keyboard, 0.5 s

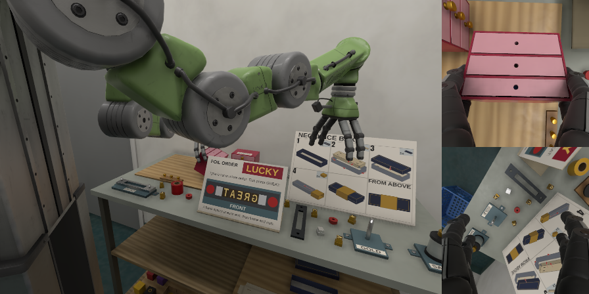R 339 176 603, 0 100 0, -28 0 96, 126, tips 18 -74 147, 18 74 147, -18 74 147, -18 -74 147. L -54 329 976, 36 92 -16, -41 0 -91, 126, tips 18 72 146, 18 -71 146, -18 -71 146, -18 71 146. Base. Camera 456, 0 28 96, 100 -1 0

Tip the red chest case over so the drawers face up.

L> a19 f36 s16 k8 l18 x15
